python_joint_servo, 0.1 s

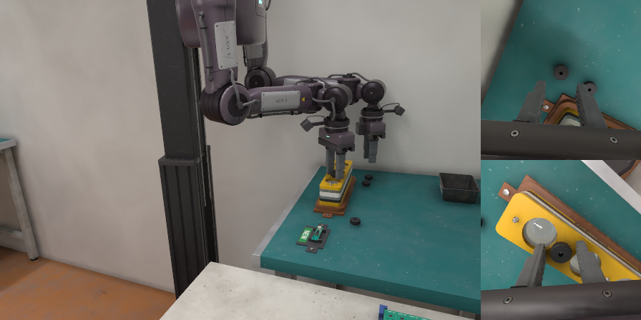R joints -2 0 -50 90 67 -89 134, 330 -12 88, 0 0 -100, -49 87 0, 36. L joints 0 0 -8 88 -7 -87 28, 446 164 79, 0 0 -100, 21 -98 0, 36. Torso joints 902. Base. Camera 278 -992 446, -21 93 -31, 98 20 -5
right.servo_j([-0.027, 0.000, -0.879, 1.578, 1.177, -1.546, 2.333])
right.gripper.move(0.036)
left.servo_j([-0.001, 0.007, -0.147, 1.534, -0.126, -1.526, 0.486])
left.gripper.move(0.036)
torso.move(0.902)
base.move(0.000, 0.000, 0.000)

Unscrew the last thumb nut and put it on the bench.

right.servo_j([-0.030, -0.001, -0.877, 1.579, 1.176, -1.541, 2.332])
right.gripper.move(0.015)
left.servo_j([-0.003, 0.000, -0.122, 1.582, -0.207, -1.575, 0.383])
